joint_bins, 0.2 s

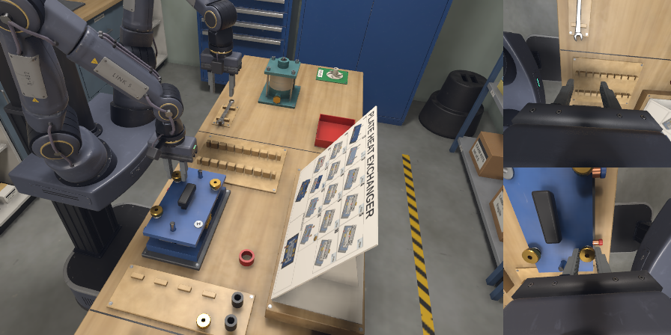R joints -36 19 -20 126 -18 43 118, 338 -140 105, 0 0 -100, -100 -5 0, 28. L joints -41 12 -24 111 -16 65 115, 371 156 202, 0 0 -100, 100 0 0, 50. Torso joints 482. Base. Camera 668 -753 756, -15 72 -67, 97 24 4

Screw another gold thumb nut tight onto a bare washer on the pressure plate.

112 131 108 128 138 126 209 1 128 128 128 128 128 128 128 116 128 128 128 128
